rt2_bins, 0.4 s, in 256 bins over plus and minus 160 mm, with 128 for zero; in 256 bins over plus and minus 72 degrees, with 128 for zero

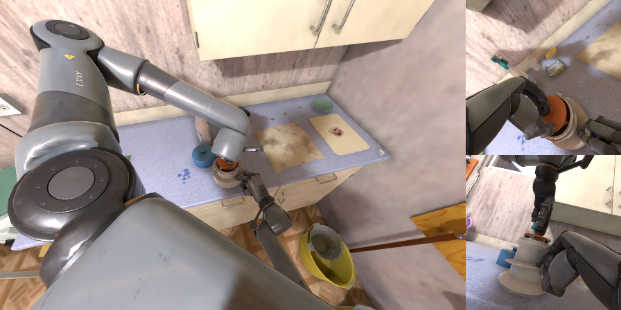R 392 166 60, 22 82 -54, 52 37 77, 0, tips 24 44 81, 24 50 125, 6 44 75, -13 40 67. L 406 228 155, -1 -1 -100, -72 -70 1, 45, tips 17 -16 124, 26 -77 125, 6 -78 124, -13 -40 66. Base. Head 30 54. Camera 113 36 652, 51 29 -81, 50 -87 0

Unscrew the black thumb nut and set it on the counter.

0 128 128 128 128 128 128 255 128 128 128 128 128 128 128 128 128 128 128 128 127 127 129 127 127 50 136 128 128 128 128 128 128 128 128 128 128 128 128 128 128 128 128 128
